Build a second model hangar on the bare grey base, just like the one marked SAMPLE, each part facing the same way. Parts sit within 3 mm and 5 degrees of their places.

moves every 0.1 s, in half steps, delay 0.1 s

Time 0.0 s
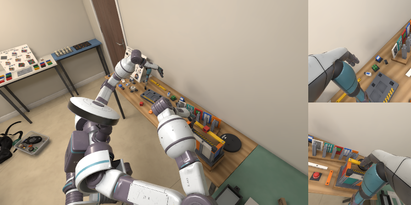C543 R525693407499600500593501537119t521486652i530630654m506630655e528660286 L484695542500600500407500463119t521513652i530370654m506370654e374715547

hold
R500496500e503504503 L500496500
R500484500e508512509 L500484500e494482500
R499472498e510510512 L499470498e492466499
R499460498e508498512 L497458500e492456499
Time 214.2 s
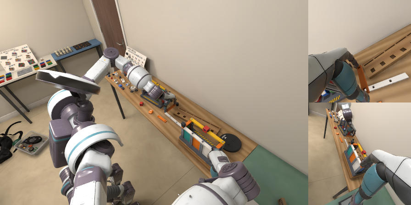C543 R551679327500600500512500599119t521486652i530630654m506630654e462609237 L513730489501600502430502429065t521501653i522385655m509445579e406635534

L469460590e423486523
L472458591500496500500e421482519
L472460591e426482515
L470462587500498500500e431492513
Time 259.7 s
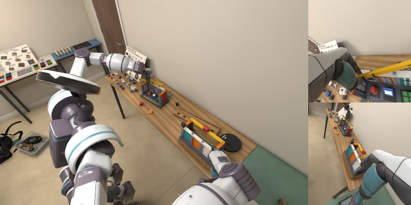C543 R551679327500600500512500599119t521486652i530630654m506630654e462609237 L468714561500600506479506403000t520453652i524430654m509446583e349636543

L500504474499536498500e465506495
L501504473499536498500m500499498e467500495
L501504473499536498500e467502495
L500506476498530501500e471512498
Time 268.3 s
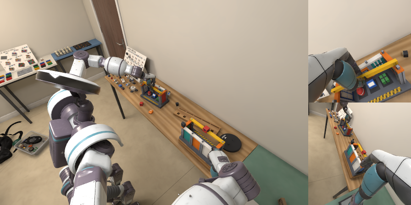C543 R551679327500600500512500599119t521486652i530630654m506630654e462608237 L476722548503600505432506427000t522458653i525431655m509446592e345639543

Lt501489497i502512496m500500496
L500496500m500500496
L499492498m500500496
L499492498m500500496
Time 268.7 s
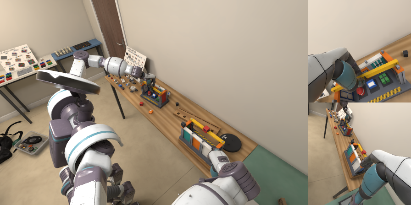C543 R551679327500600500512500599119t521486652i530630654m506630654e462608237 L476722548503600505432506427000t522457653i525432655m509446587e345639543

hold
Li501511496m500500496
hold
hold
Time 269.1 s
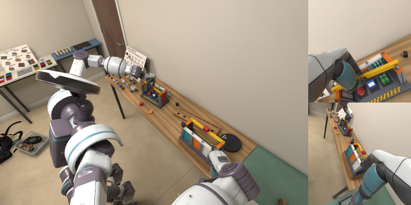C543 R551679327500600500512500599119t521486652i530630654m506630654e462608237 L476721548503600505432506427000t521457653i525432655m509446581e344639543

L500500500495496504500m500499498e511488500
L501500502491490510500
L503498503487486516500
L503502503483486521500
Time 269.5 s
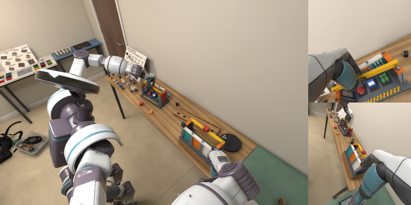C543 R551679327500600500512500599119t521486652i530630654m506630654e462608236 L476720548499600502435501424000t521457653i525432655m509445579e347637543

L504498505479490522500
L504500505477494523500
L505500507477496523500e548484499
L507502506477498523500e549486498
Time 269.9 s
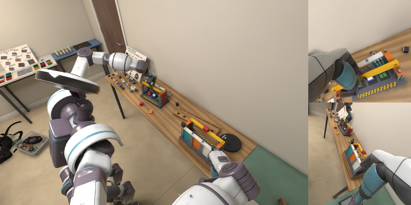C543 R551679327500600500512500599119t521486652i530630654m506630654e462608237 L476721548484598487442480421000t521457653i525432655m509445579e356634543

L507502506477500523500e549492498
L505502507479500522500
L507498506481500517500
L503504503486500513500
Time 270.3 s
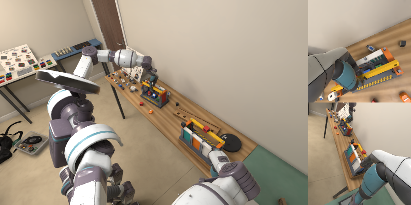C543 R551679327500600500512500599119t521486652i530630654m506630654e462608237 L476721548469590471448458426000t521457653i525432655m509445579e366633543

L502500504494500507500
hold
hold
L499500498
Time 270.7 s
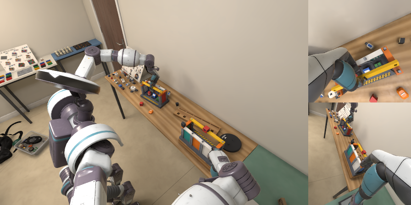C543 R551679327500600500512500599119t521486652i530630654m506630654e462608237 L476721549463586465451450429000t521457653i525432655m509445579e370633542

hold
hold
L497506497
L494510492
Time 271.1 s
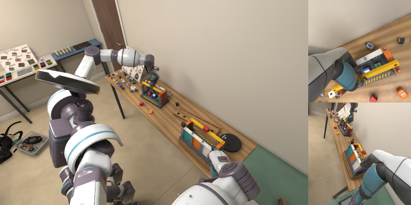C543 R551679327500600500512500599119t521486652i530630654m506630654e462608237 L476721548463586465451450429000t521457653i525432655m509445579e370633542

L495508493499500498500t503488497m500499500
hold
hold
hold
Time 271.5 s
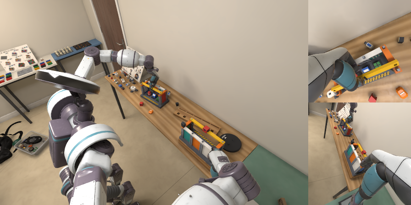C543 R551679327500600500512500599119t521486652i530630654m506630654e462608237 L476722547464587465450451429000t522457653i525432655m509444579e369634543

Lt501492497i501508497
Lt500497499i500503499
Lt500501500i500499500
hold
Li500499500
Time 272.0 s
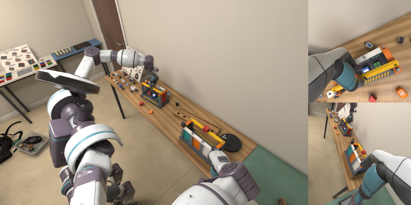C543 R551679327500600500512500599119t521486652i530630654m506630654e462608237 L476722547464587465450451429000t521458653i525431655m509444579e369634543

Lt501501500i500499500
Lt501503500i500497500
Lt501507500i499490500m500502503
Lt500509500i498488500m500501504
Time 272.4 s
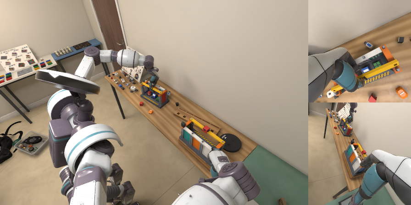C543 R551679327500600500512500599119t521486652i530630654m506630654e462608237 L476723547464587465450451429004t522461653i525429655m509444579e369634543

Lt499510500i498488500m500501509
Lt499505500m500499506
Lt500501500m500500504
Lm500500503
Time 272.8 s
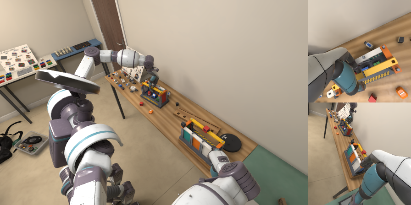C543 R551679327500600500512500599119t521486652i530630654m506630654e462608237 L476723547464587465450451429020t521470653i522415655m509445587e369634543

hold
Lm499500503
Lm499500503
hold
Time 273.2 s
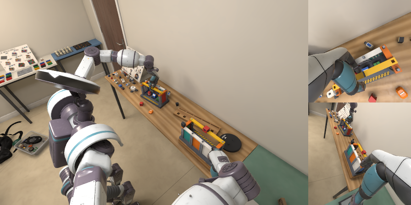C543 R551679327500600500512500599119t521486652i530630654m506630654e462608237 L476723547464587465450451429019t521469653i522414655m509446590e369634543

Lm500500502
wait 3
L500498500
L500496500
L500494500
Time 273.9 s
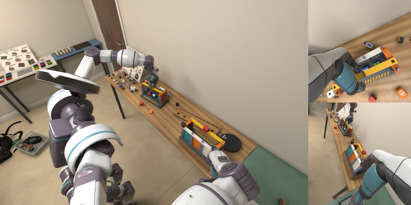C543 R551679327500600500512500599119t521486652i530630654m506630654e462608237 L476722547464587465450451429019t521469653i522414655m508446593e369634543

L499494498
L500494500
L500496500502500499500
L501496497506504493500
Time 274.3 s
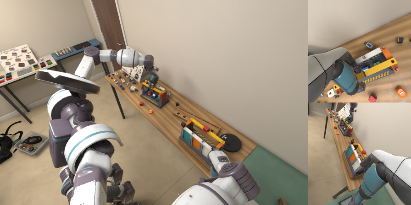C543 R551679327500600500512500599119t521486652i530630654m506630654e462608237 L476721547464587465450451429019t521469653i522414655m508446593e369634543

L498498496510506487500
L497500497514506483500e463496501
L497502497517506479500
L498500496518506477500
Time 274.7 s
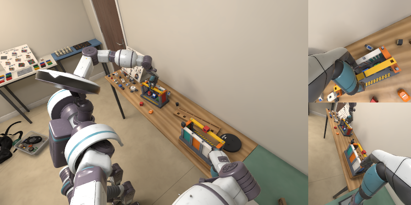C543 R551679327500600500512500599119t521486652i530630654m506630654e462608237 L476721547472592474443462427019t521469653i522414655m508446593e362633543

L497504497519504479500
L497504497518500481500
L498504496513500485500
hold
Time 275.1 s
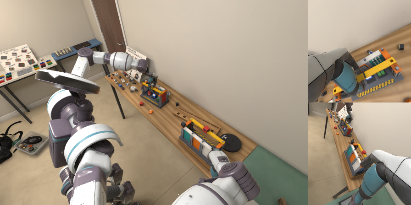C543 R551679327500600500512500599119t521486652i530630654m506630654e462608237 L476722547485598488437481424019t521469653i522414655m508446593e354635543

hold
L500500500
hold
L500500500502500499500
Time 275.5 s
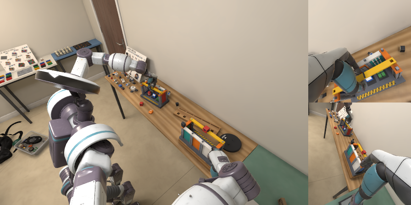C543 R551679327500600500512500599119t521486652i530630654m506630654e462608237 L476722547487599489437483424019t521469653i522414655m508446593e353635543

L498502501505498496500e497498499
L497504499509498492500e487500499
L495506498514498487500
L497506497517500484500
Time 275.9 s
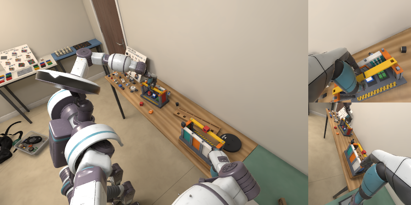C543 R551679327500600500512500599119t521486652i530630654m506630654e462608237 L476723547491599494437490423019t521469653i522414655m508446593e351636543

L496508500515500485500
L497508499512498488500
hold
hold
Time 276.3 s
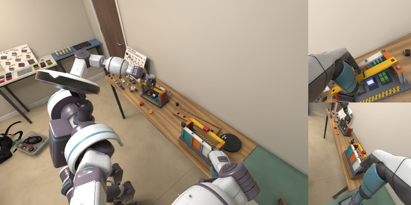C543 R551679327500600500512500599119t521486652i530630654m506630654e462608237 L475724547501600504437504422019t521469653i522414655m508446593e347639543

hold
hold
Lt500498500i500503500
Lt500495500i501506500
hold
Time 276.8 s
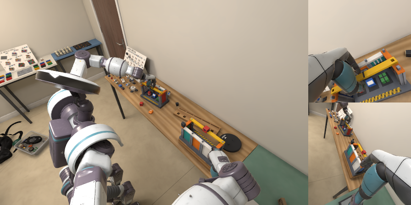C543 R551679327500600500512500599119t521486652i530630654m506630654e462608237 L476724547501600504437504422017t522468653i523416655m508446593e347639543

Lt500496500i501506500
Lt500496500i501506500
Lt500496500i501505500
Lt499496500i500506500
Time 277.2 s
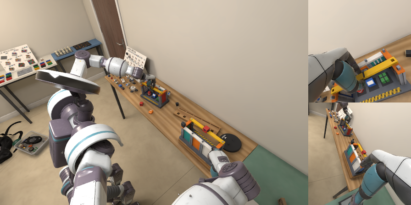C543 R551679327500600500512500599119t521486652i530630654m506630654e462608237 L476724547501600504437504422009t522463653i524423655m508446593e347639543

Lt500499499i500502499
Lt500495498i500506498m500500498
Lt501490497i502510496m500501496
L500498500t501488497i502511497
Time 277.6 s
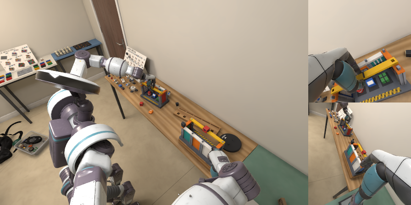C543 R551679327500600500512500599119t521486652i530630654m506630654e462608237 L476724547501600504437504422006t521462653i524426655m508446592e347639543

L500484500m500500496
L499472498m500500496e497486497
L493470494m500500496e488484497
L488478488m500500496
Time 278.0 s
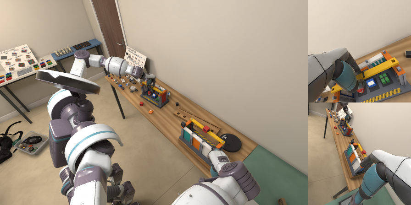C543 R551679327500600500512500599119t521486652i530630654m506630654e462608237 L476721547501600504437504422005t521461653i524426655m508446587e347638543

L481488482
L480496478500502500500m500500496
L485502487
Lt502489497m500499497
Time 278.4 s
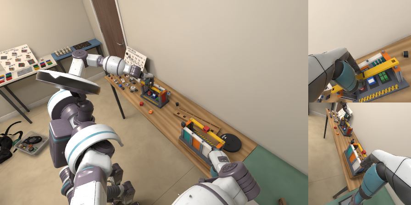C543 R551679327500600500512500599119t521486652i530630654m506630654e462609237 L472718544501600505437504422005t521461653i524426655m509446583e343637542

hold
hold
Lm500499499
hold
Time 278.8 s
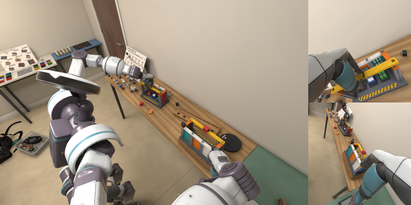C543 R551679327500600500512500599119t521486652i530630654m506630654e462609237 L472718543501600504437504423005t522461653i524426655m509445580e342637542

L499504498502498499500
L499510498504496498500
L499510498
L500508500
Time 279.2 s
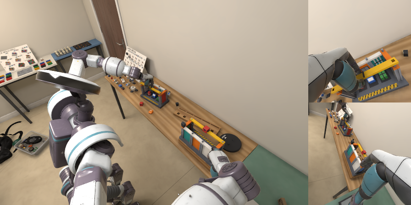C543 R551679327500600500512500599119t521486652i530630654m506630654e462609237 L471720543502600506438506422006t522461653i524426655m509444579e343638542

L500508500
L500510500
L500508500
hold
